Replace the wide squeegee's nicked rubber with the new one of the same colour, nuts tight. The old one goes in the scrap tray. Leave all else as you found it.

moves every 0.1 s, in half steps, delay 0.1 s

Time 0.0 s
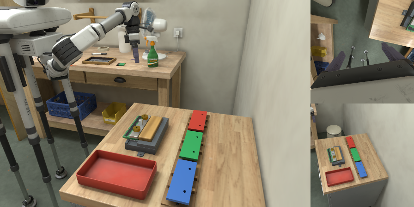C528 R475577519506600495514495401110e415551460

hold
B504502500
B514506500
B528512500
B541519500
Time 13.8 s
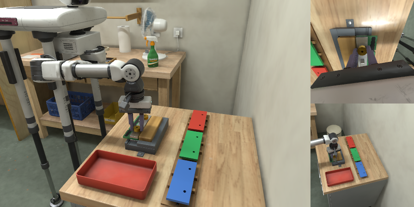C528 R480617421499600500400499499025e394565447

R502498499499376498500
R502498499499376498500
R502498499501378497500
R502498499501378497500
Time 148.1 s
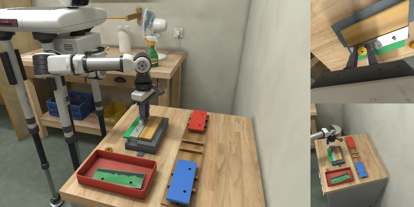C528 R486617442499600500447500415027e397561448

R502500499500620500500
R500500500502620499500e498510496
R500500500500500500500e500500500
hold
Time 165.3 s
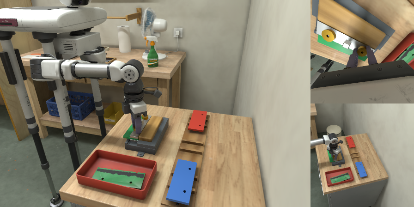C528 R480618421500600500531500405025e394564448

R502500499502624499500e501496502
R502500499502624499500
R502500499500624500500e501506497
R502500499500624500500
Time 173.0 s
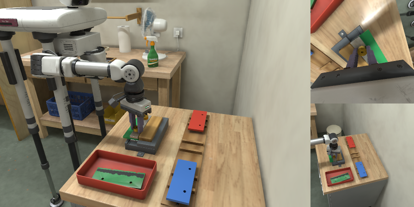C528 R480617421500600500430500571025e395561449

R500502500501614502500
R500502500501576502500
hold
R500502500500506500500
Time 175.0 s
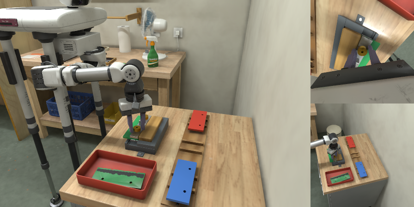C528 R480618421500600500410500456034e394572445

R500500500498378501500
R500500500498378501500e498498501
R500500500500378500500e499490503
R500498500500380500500
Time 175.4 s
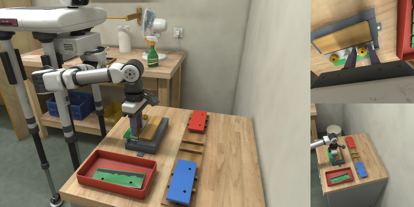C528 R480618421500600499473499404034e395575445

R500500500499378498500
R502500499499378498500e502500499
R500500500500378500500e499488503
R500498500500378500500
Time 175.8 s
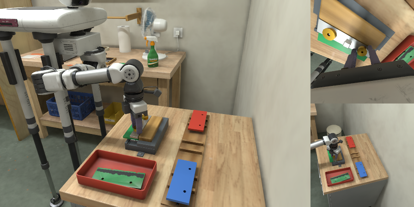C528 R480617421501600500554499416034e394576445

R500500500500378500500
R500502500500378500500e500500500
R500500500499378498500e499486503
R500498500499378498500
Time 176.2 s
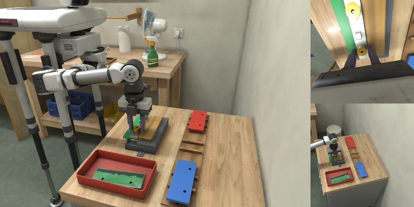C528 R480617421500600501599500484034e395576445

R498500501500378500500
R500502500500386500487
R500500500500428500500
R500500500500480500500
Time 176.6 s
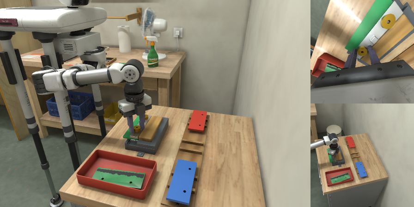C528 R480617421500600501578499562034e395576445

R500500500500544500500
R500500500500592500500
R500500500500616500500
R500500500501622502500
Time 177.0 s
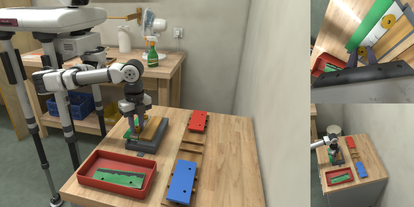C528 R480617421500600501588499547026e395576445

R500500500501622502494
R500500500500622500500
R500500500500622500500
R502500499500622500500
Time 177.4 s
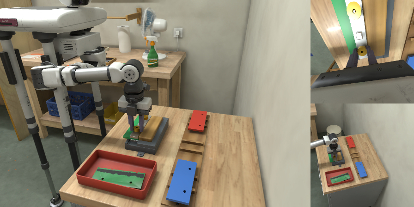C528 R480617421500600500594500466026e394571446

R502500499500622500500
R502500499501622502500
R500500500500622500500
R500500500500622500500
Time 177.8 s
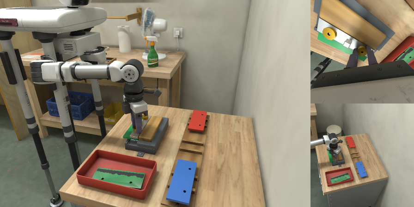C528 R480617421500600500537500407026e394566447

R500500500500622500500
R500500500501622502500e503490503
R500500500501622502500
R500500500501622502500e501506497
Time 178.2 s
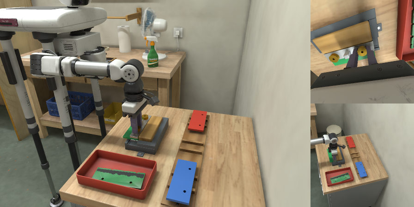C528 R480617421500600499455499411025e394561449

R500500500500622500500e501506497
R500500500500620500500
R500500500500620500500e502500499
R500500500500622500500e501506497
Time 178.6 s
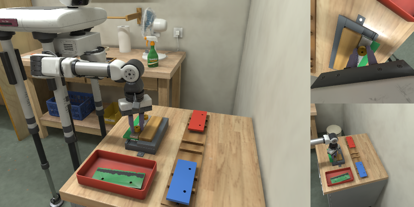C528 R480617421500600499404500474025e394561449

R500502500503622501500
R500502500503622501500e504502498
R500502500501622502500
R503502501501622502500e503490503
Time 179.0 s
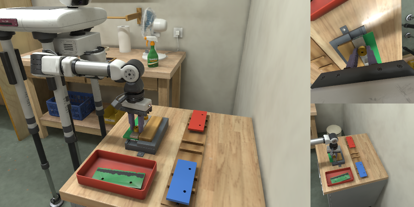C528 R480617421500600500416500554025e394561449

R503502501501622502500
R502502499502614499500e502486505
R502502499502576499500
hold
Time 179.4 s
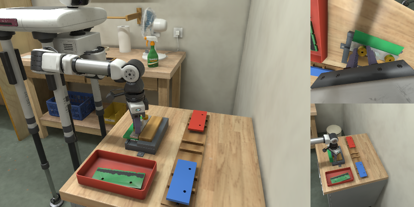C528 R480617421499600500483500599025e395558450

hold
hold
R502502499500498500510
R502502499500488500509
R502500499500448500500e499522492
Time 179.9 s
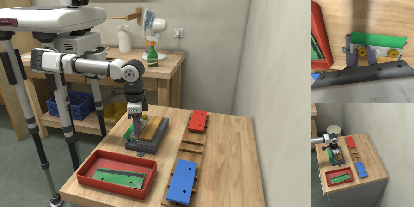C528 R480617421500600500497500600025e395558450

R502500499500406500500
R502500499500382500500
R500500500500378500500
R500500500499378498500
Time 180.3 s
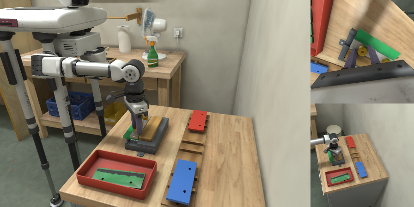C528 R480618420499600500447500585034e395562448

R500500500499378498500
R500500500500378500500
R500500500500378500500
R500500500499378498500
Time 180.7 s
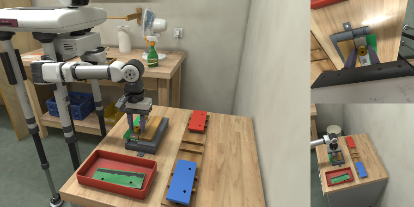C528 R480618421500600500401500517034e394568447

R500502500499378498500
R500500500497378499500
R500500500498378501500
R500500500498378501500
